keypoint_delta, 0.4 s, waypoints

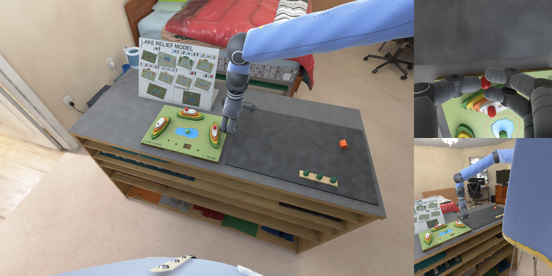R 101 644 570, 0 100 0, -44 0 -90, 4, tips 0 -14 158, 15 12 160, -15 12 160. Base. Camera 718, 0 78 62, 100 0 0

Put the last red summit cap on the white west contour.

R350474520506501490499501506t500502499i500499499m500498499 B500500500
